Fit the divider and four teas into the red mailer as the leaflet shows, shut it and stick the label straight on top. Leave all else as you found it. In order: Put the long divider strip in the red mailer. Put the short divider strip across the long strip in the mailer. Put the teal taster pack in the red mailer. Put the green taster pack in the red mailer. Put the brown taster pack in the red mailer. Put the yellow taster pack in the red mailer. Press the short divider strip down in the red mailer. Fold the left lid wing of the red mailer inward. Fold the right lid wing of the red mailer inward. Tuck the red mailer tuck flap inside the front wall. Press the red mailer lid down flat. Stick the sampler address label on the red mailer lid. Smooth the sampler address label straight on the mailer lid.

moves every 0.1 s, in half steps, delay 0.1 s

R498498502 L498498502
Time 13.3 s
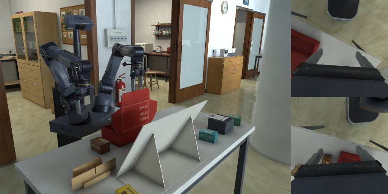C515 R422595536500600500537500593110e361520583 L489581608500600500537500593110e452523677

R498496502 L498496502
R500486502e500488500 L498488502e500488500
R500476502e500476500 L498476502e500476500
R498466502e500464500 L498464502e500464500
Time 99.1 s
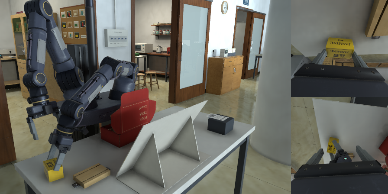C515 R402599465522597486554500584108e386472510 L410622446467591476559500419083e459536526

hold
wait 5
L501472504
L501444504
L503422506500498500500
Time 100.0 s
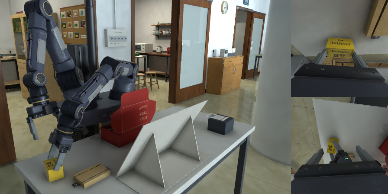C515 R402599465522597486554500584108e386472510 L411621446467591476559500419083e459534526

L512416508502494500500
L543408517508472497500
L576412530513450494500
L593412537513440494500
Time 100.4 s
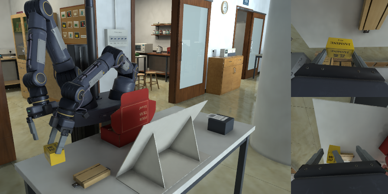C515 R402599465522597486554500584108e386472510 L415603448470592475566501425083e462520530

L598412538511436494500
L598414538509436494500
L600412538509434492500
L600414538505432493500
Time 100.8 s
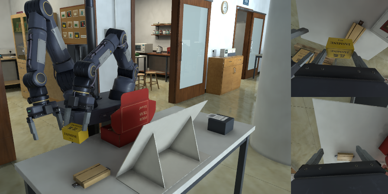C515 R402599465522597486554500584108e386472510 L438582456488595472595502468083e465495544

L598414538501434494500
L600410540499432494500e490450559
L598414538497434494500e487460553
L598412538493434493500
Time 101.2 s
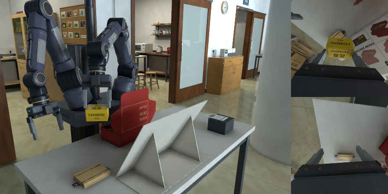C515 R402599465522597486554500584108e386472510 L459564464506596472598499518083e464484557

L598410538491434493500
L591416537489438494500
L585422533487444494500
L561444524491460495500
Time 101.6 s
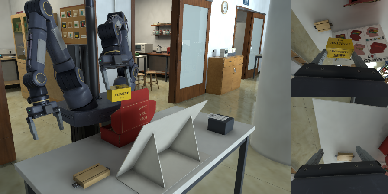C515 R402598465522597486554500584108e386472510 L480545472524593472579498561083e463478567

L541462517493474497500
L522482509496486499500
L507494505
L501498504
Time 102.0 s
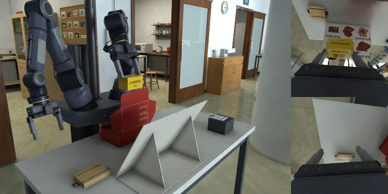C515 R402598465522597486554500584108e386472510 L487539474530591472568500574083e463477568

hold
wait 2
B498502500
B492507500
B483514500
